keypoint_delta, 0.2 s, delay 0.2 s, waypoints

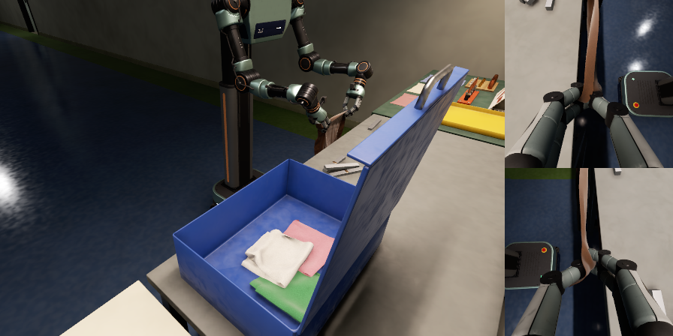R 319 560 1223, 45 79 42, 74 -7 -67, 0, tips 0 0 143, 12 4 147, -12 3 148. L 474 560 1393, -37 78 -50, -74 7 67, 0, tips 0 -10 140, 12 3 144, -12 4 143. Base. Camera 1458, 0 54 84, 100 0 0

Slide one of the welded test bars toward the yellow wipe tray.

R500500500t500527480i500476485m500473484 L500500500t500484487i500517488m500516490 B501500500
